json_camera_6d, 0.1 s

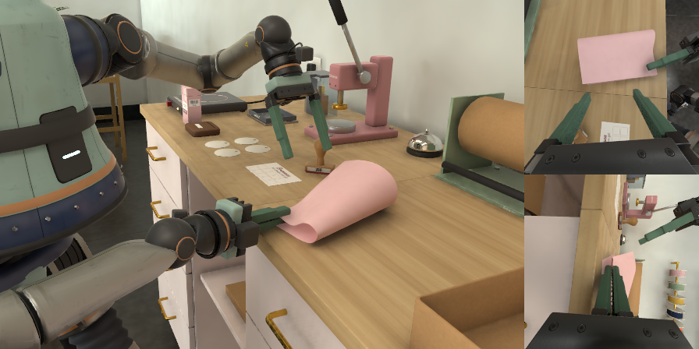R 33 67 813, 67 -10 73, 15 -95 -27, 2. L 84 -49 906, 27 96 -9, -84 19 -51, 80. Camera 1239, 1 -94 -35
{"right": {"position": [0.033, 0.067, 0.813], "rotation": [-0.726, -0.287, 0.625, 0.145, -0.952, -0.269], "gripper": 0.002}, "left": {"position": [0.084, -0.049, 0.906], "rotation": [0.473, -0.218, -0.854, -0.837, 0.191, -0.512], "gripper": 0.080}}

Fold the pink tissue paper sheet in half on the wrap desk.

{"right": {"position": [0.033, 0.071, 0.814], "rotation": [-0.725, -0.289, 0.626, 0.154, -0.953, -0.261], "gripper": 0.000}, "left": {"position": [0.073, -0.082, 0.882], "rotation": [0.483, -0.215, -0.849, -0.832, 0.187, -0.522], "gripper": 0.080}}
